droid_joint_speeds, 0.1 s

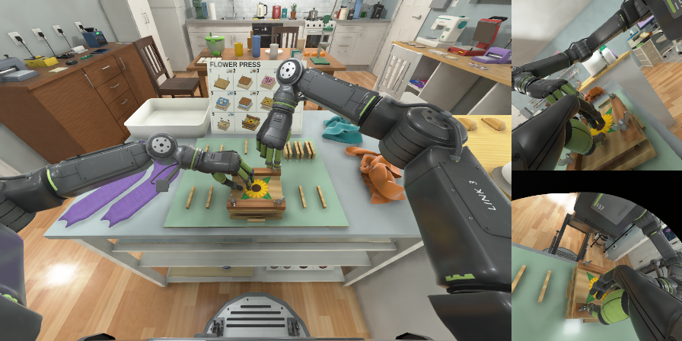R joints 96 16 -87 61 130 -107 -102, 465 -59 921, -1 2 -100, -91 41 1, 13, tips 15 33 125, 24 61 125, 6 60 125, -10 41 66, -21 40 59. L joints 78 52 -84 109 135 -39 -61, 408 34 880, -1 -50 -87, 1 87 -50, 13, tips 15 -33 124, 24 -60 126, 6 -61 126, -10 -41 66, -22 -39 59. Torso joints 288. Base. Head 0 46. Camera 103 1 1258, 69 0 -72, 0 -100 0

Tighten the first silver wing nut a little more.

[0.30, -0.46, -0.71, -0.66, 0.21, -0.38, -1.31, 0.87, 0.000, 0.000, 0.000, 0.000, 0.000, 0.000, 0.000, 0.000, 0.000, 0.000, 0.000, 0.000, 0.000, 0.000, 0.000, 0.01, 0.00, 0.00, 0.01, 0.00, 0.00, 0.01, 0.81, 0.000, 0.000, 0.000, 0.000, 0.000, 0.000, 0.000, 0.000, 0.000, 0.000, 0.000, 0.000, 0.000, 0.000, 0.000, -0.002, 0.000, 0.000, 0.00, 0.00, 0.00]
